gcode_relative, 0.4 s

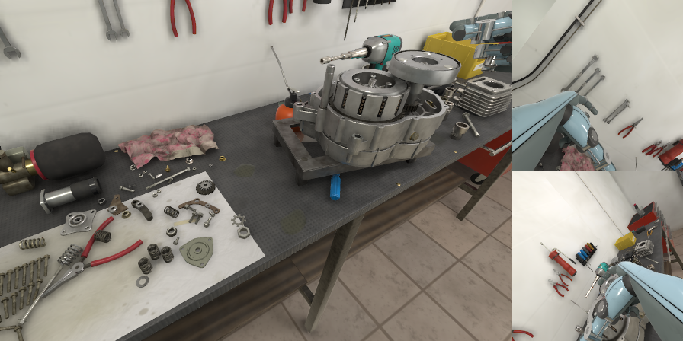R 410 -420 1266, 73 66 -19, 64 -75 -13, 73, tips 16 23 127, 16 155 127, 7 69 82, -9 63 72, -21 60 63. L 561 217 1291, 25 -96 -12, -97 -25 6, 73, tips 16 -22 127, 16 -155 127, 7 -69 83, -10 -64 75, -21 -61 69. Head -19 41. Camera 126 -27 1357, 71 -24 -66, -32 -95 0

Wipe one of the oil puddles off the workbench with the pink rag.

T1 G91 G1 X0.0 Y0.0 Z0.0 A0.0 B0.0 C0.0 S69.4
T1 M100 (thumb) 0.1 3.9 0.7
T1 M100 (index) -0.3 -4.8 -0.1
T2 G91 G1 X0.0 Y0.0 Z0.0 A0.0 B0.0 C0.0 S69.2
T2 M100 (thumb) 0.0 -4.3 0.2
T2 M100 (index) -0.4 4.9 -0.1
T2 M100 (middle) -0.3 0.4 -1.5
T2 M100 (ring) -0.1 0.8 -1.4
T2 M100 (little) 0.8 -0.4 -1.9
